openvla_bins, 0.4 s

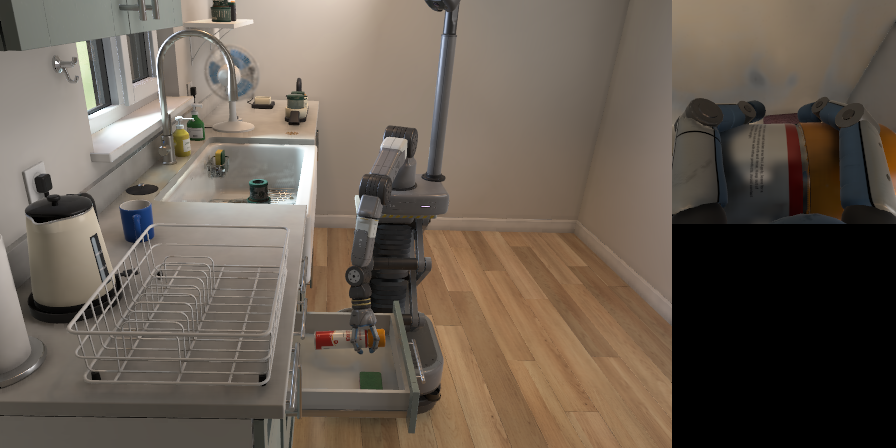R 92 386 1561, 10 99 -5, 69 -10 -71, 39, tips 0 -29 120, 24 0 120, 0 23 120, -22 0 120. Camera 1035, 3 -92 -40

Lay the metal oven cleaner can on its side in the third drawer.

127 144 135 128 128 128 49 128 128 128 128 128 128 129 128 128 129 129 128
